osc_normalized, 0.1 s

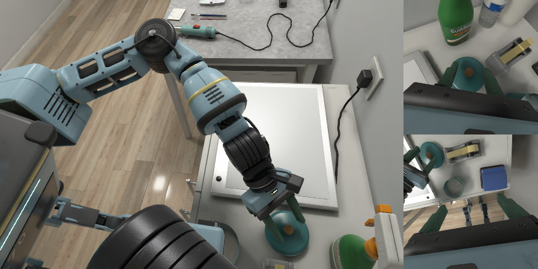R 547 -42 264, 0 0 -100, 0 -100 0, 110. L 687 104 62, 51 -49 -71, -70 -72 0, 55. Camera 591 -41 638, -20 53 -82, 98 17 -13

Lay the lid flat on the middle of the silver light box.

[0.000, 0.000, 0.000, 0.000, 0.000, 0.000, -1.00, 0.000, 0.000, -0.028, 0.001, 0.004, -0.001, 0.20]
